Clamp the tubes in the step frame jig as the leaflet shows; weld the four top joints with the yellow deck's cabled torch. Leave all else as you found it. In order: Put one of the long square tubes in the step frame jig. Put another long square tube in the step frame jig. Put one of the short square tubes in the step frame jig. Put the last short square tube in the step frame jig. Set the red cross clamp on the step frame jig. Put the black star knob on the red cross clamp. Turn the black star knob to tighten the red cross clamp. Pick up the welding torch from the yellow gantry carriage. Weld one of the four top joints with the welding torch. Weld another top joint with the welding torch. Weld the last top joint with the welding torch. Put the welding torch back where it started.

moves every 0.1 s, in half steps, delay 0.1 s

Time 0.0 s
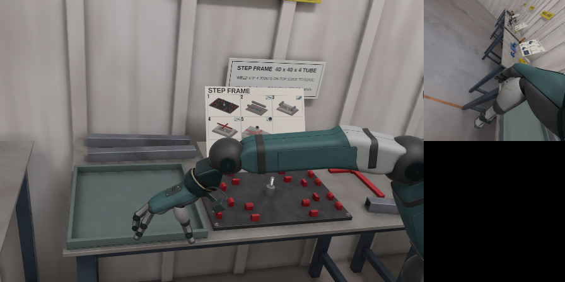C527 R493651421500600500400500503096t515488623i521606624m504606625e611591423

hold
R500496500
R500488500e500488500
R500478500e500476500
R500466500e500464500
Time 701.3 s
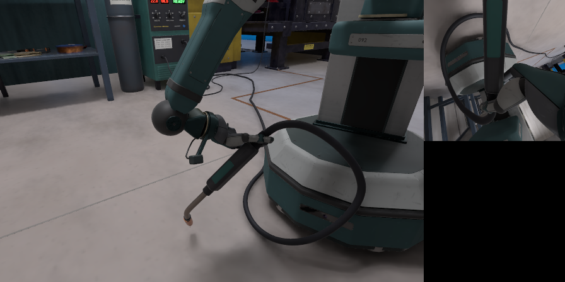C527 R532565379598500482514562577030t518516626i520543616m504578625e531475388

R494496501
hold
hold
hold
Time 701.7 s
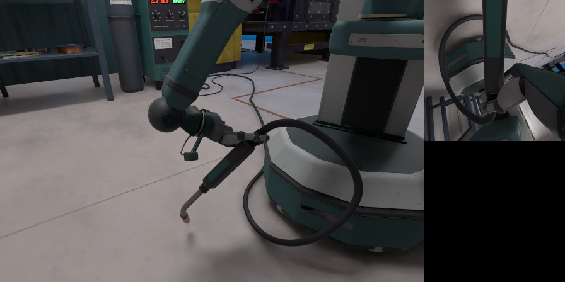C527 R531565379598500482514562577030t519516626i520543616m504578625e531476389

hold
hold
hold
hold
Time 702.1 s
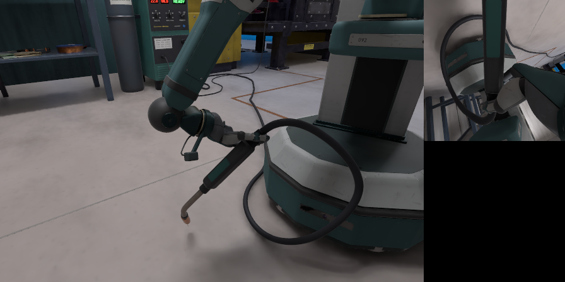C527 R531565379598500482514562577030t519516626i520543616m504578625e531476389

hold
R505496495501498506500
R510494488502498512500
R518492480506496517500
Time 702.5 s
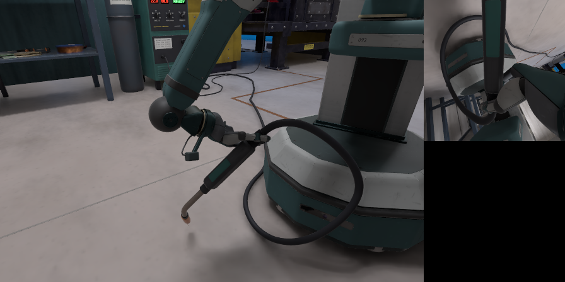C527 R533565378598504482512561578030t519516626i520543616m504578625e531473387

R523490473507496523500
R528490468507494527500
R530490465506494527500
R530490465506496527500
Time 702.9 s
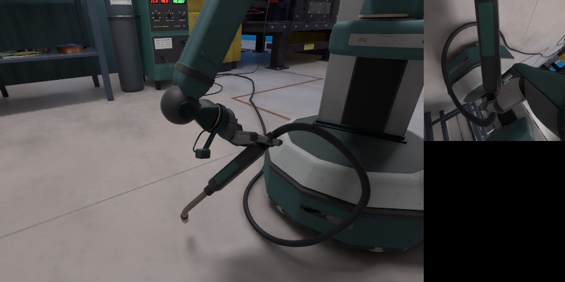C527 R538564372597521486500558581030t519516626i520543616m504578625e535461381

R528490468506496527500
R523492473502496522500
R516492480501498516500
R508494490
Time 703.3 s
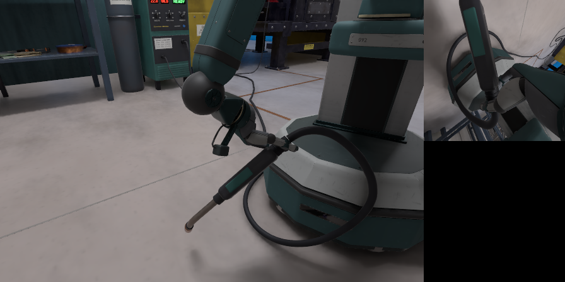C527 R543564367593535488490555583029t519516626i520544617m504578625e540452376

hold
hold
hold
hold
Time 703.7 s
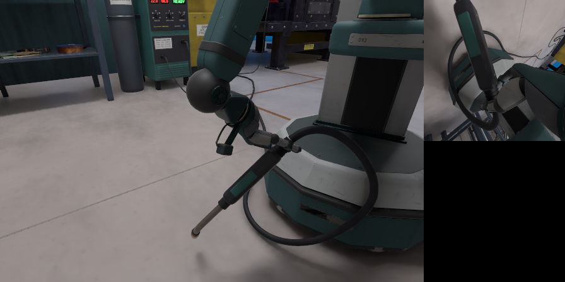C527 R543564366593536488489554583029t519517626i520544617m504578625e541452375

hold
hold
hold
hold
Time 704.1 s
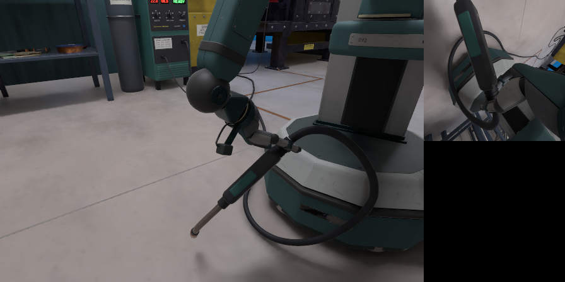C527 R543564366593536488489554583029t519517626i520544617m504578625e541452375

hold
R500496498
hold
hold
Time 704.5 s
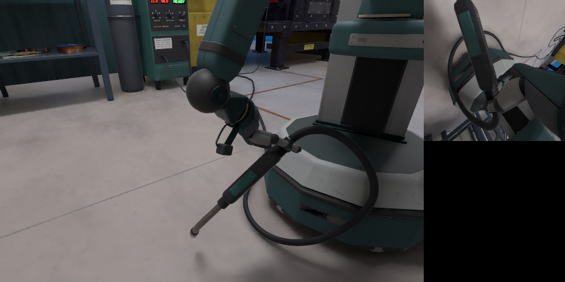C527 R543564366593536489489554583029t519517626i520544617m504578625e541452375

hold
Ri500492494m500491501
Ri499490492m500487497
Ri499488491m500486495
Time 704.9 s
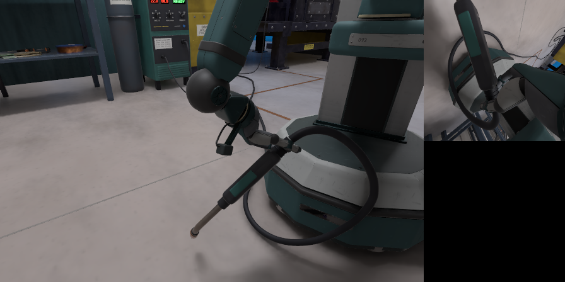C527 R543564366593536489489554583024t519518626i521545617m504567624e541452375

Rt496508500i498488491m500486494
Rt496509500m501487493
Rt497510500i498488491m501487493
Rm501488492
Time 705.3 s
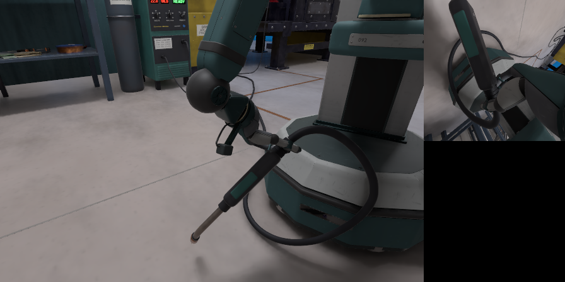C527 R543564366593536489489554583015t519518627i521546617m505550615e541452375

Ri498488491m500489491
hold
Ri499490495m500490492
Ri499490494m500491493
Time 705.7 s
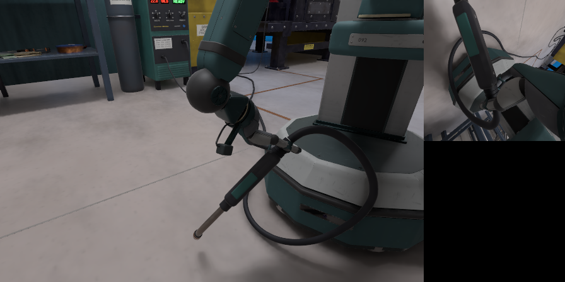C527 R543564366593536488489554583014t520517627i521546617m505547612e541452375

Rt495511499i499489493
Rt494511499i500488492
Rt493511499m500493494
Rt492511499i499488491
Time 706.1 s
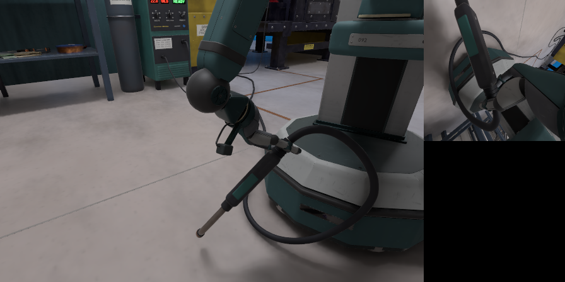C527 R543564366593536489489554583014t521516627i520545617m505546612e541452375

hold
R500496500498498500500
R498496498499496496500
R495496497498494490500
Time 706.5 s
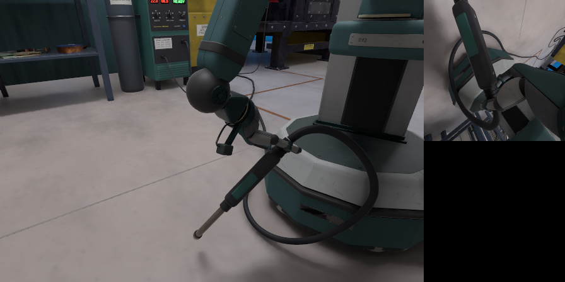C527 R543564366593535489489555583014t520516627i521545616m505546612e541452375

R493494497498492482500
R491494498498492478500
R491494498497490474500
R491494498494490473500
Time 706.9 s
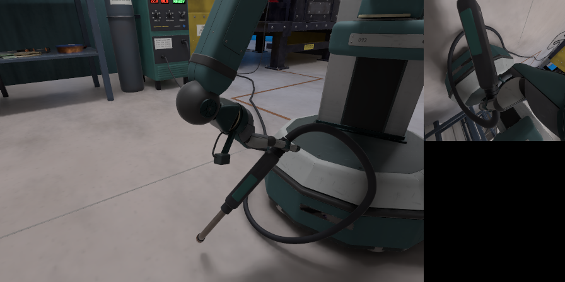C527 R542563366598520494493557582014t520516627i521544616m505546612e539461374

R491494498494490473500
R491496498494492473500
R494498499495494475500
R494504499496496480500
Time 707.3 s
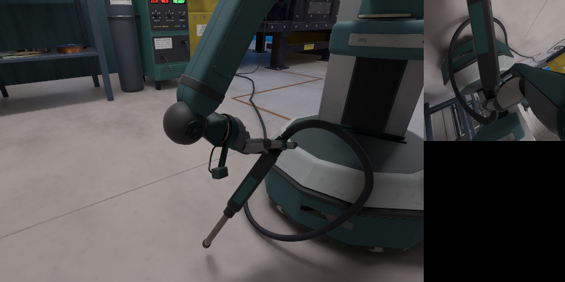C527 R541562365600500499500559580014t520516627i521544615m505546612e538473374

R496512501498498488500
R496522501497498495500
R496526501
R498522500498500500500
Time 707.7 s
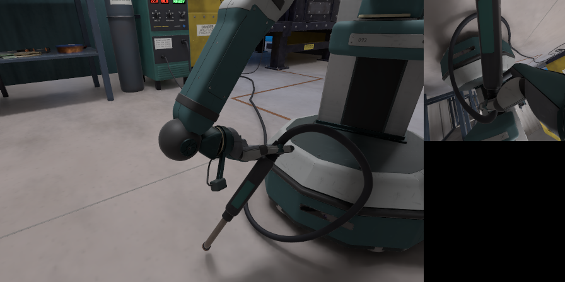C527 R539567365600494500503560580014t520516627i521543615m505546612e538482375

hold
hold
hold
hold
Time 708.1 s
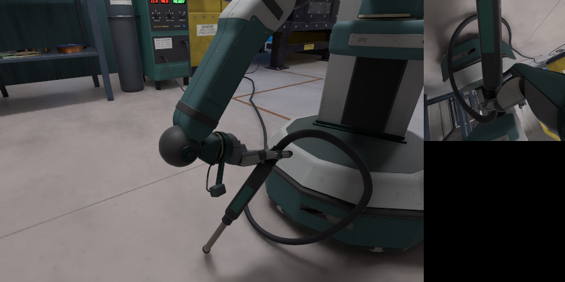C527 R540567365600494500504560580014t520516627i520543615m505546612e538484375

hold
Ri499494498m500512508
Ri499492497m501512508
R500498500m501512507
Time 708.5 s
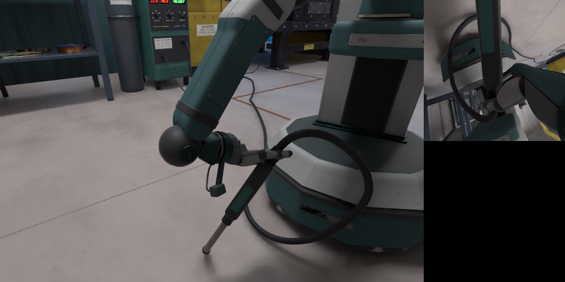C527 R540567365600494500504560580015t519520627i521544617m505554618e538484375

Ri499489494m501511504
Ri499488491m500510502
R500498498500500500500i500490492m500510501
R500496500i500492494m500510501
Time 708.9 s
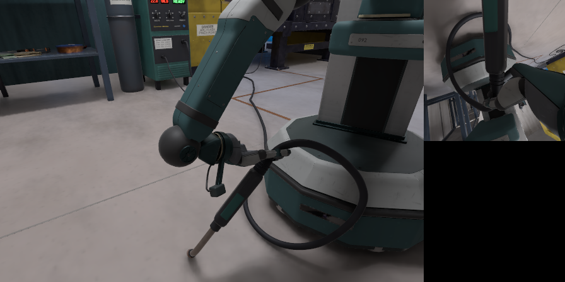C527 R539567366600494500504560580014t515525626i520540615m506567621e538484375

Ri499493494m501510501
Ri499494494m501509500
hold
hold
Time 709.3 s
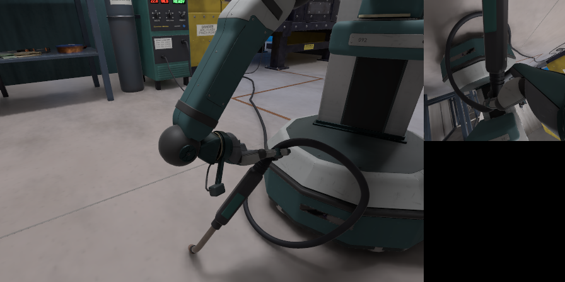C527 R539567366600494499504559581018t514525626i520539613m507579622e537483375

R500500498498498498500
Ri500496497
Ri500497498
R499498496
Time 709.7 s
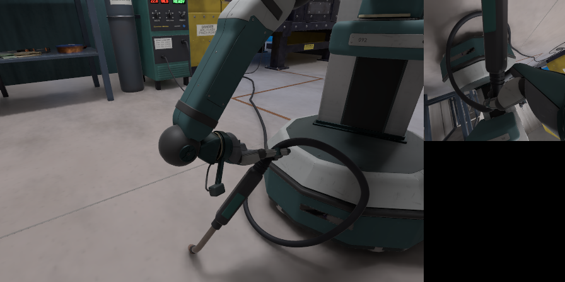C527 R540567366600494499504559581020t515525626i520540614m507579622e537484375

hold
hold
Ri500495497
Ri499494497
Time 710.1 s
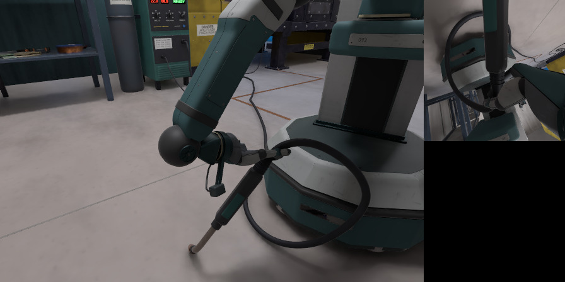C527 R539567365600494500504559580020t515525626i520540614m507579622e538484375

R502500502500500502500i499493496
R502500502502502508500
R502504502499502515500i499495496
R504508499498502519500i499496497
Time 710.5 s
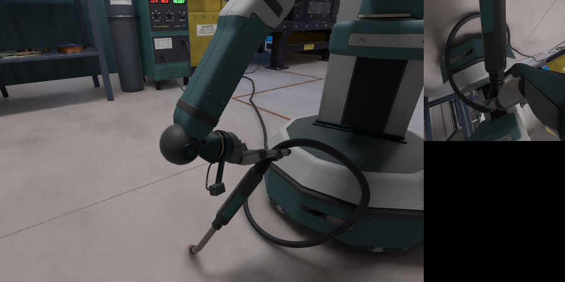C527 R540568366600499498502558581019t514525626i520539614m507579622e537481375

R505512497496502523500i500497497
R505514495497502525500
R505514497497504525500i500498497
R508514498499506525500i500496497
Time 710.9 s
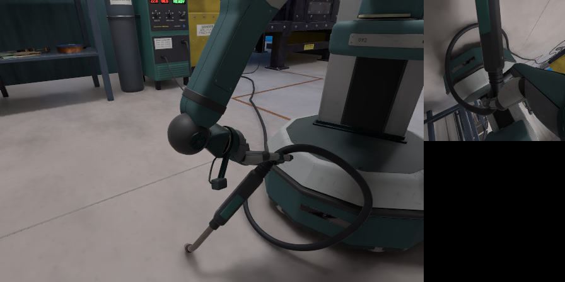C527 R541572366599514496495559580019t514526626i520541614m507579622e538473374

R506512501499506527500i500495497
R506510499499506527500i500493497
R506506499499506525500i499492496
R506502499499508525500
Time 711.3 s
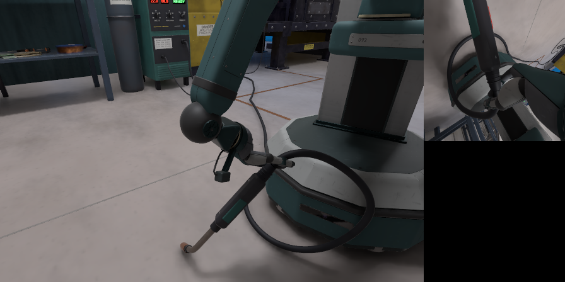C527 R542575366595531491488558580020t515526626i520542616m507579622e538464374

R504498499497508527500i499490494
R504496499497508525500i498489493
R505496497496506523500i498488491
R505496497496506523500
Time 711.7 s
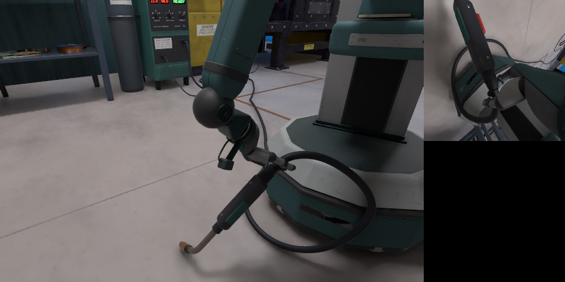C527 R543576366588545485484557580020t516526626i521543616m507579622e540455375

R505494495498506519500i499488491
R503496495498504513500
Ri500488491
R502496498499500504500
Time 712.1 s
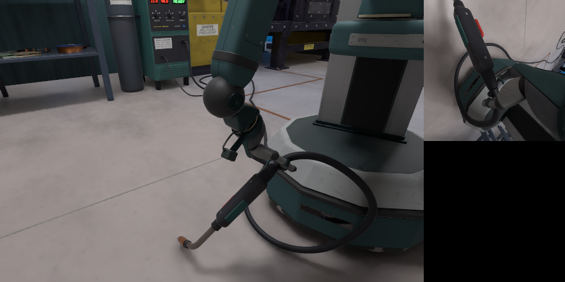C527 R543576366583552482482557580021t517525626i520542615m507579622e541451375

hold
R501496496i499488491
hold
hold
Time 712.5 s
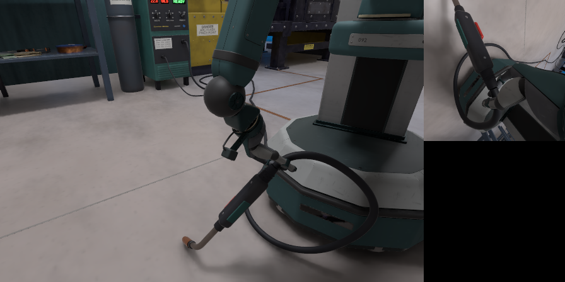C527 R543576366583552482482557580021t516525626i520542615m507579622e541451375

Ri498489491
hold
hold
Ri498490493
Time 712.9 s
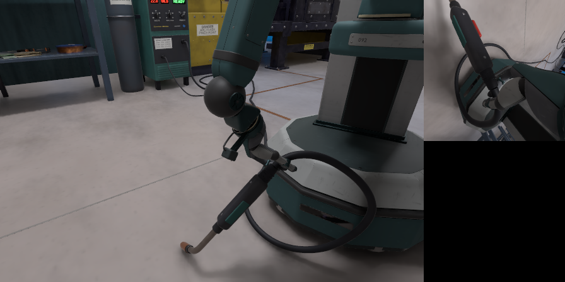C527 R543576366583552482482557580020t516525626i520541614m507579622e541451375

Ri499490494
Ri499491495
Ri500491495
Ri500490494
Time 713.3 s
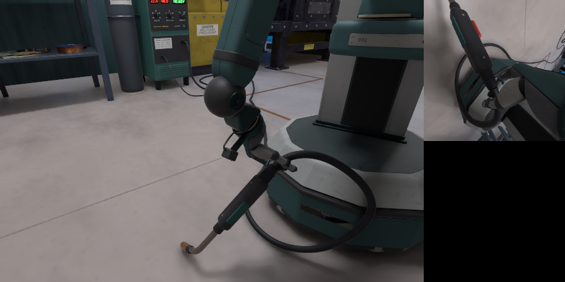C527 R543576366583553482482557580021t516524626i520541615m507579622e541451375

hold
Ri500490493
R500494498500498500500i499490492
R498488498499496496500
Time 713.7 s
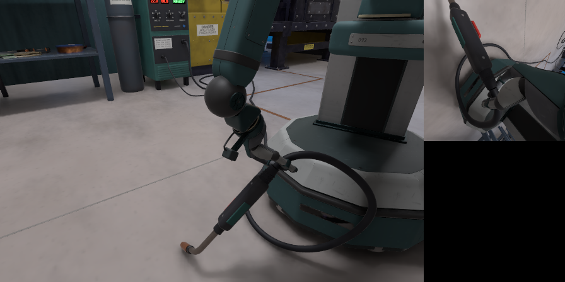C527 R543576366583552482482557580021t517523627i520540614m507579622e541451375

R496482499498494492500i499491492
R495472497498492490500i498492492
R495464493497490486500i498492493
R494458491495488485500i498491494
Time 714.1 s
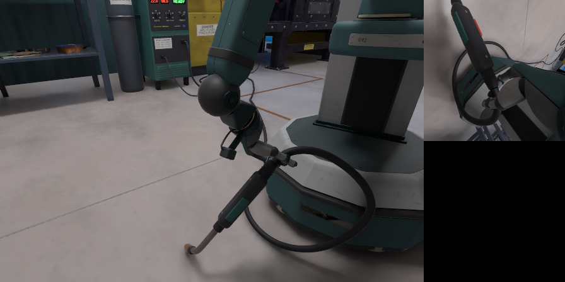C527 R543570365589543487483559579020t517525626i520540613m507579622e541451375

R494458491495486485500i499491496
R495458493495488485500i499492497
R493460493495490485500
R493462493495490487500i500493496
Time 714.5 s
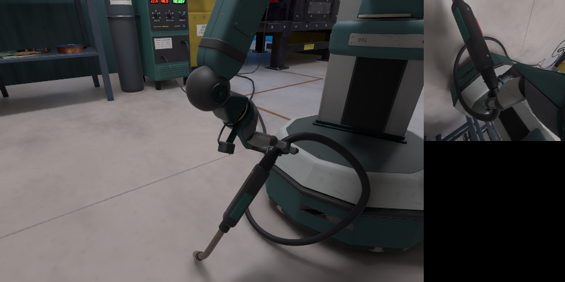C527 R541562364595532494484563576020t518525626i520540615m507579622e541451375

R491462494495492487500i500493494
R491466494498494488500
R493480497i500494494
hold
